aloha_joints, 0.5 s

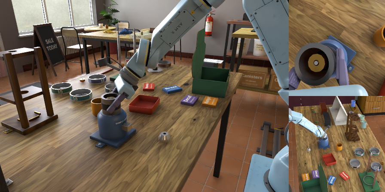R joints 15 27 19 111 55 27 74, 611 90 115, 47 48 -74, 71 -71 -1, 57. Torso joints 409. Camera 181 581 401, 48 -79 -39, -86 -51 -1
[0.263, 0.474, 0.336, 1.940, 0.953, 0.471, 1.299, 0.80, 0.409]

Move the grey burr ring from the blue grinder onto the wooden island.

[0.177, 0.356, 0.237, 1.890, 0.758, 0.622, 1.481, 0.68, 0.409]
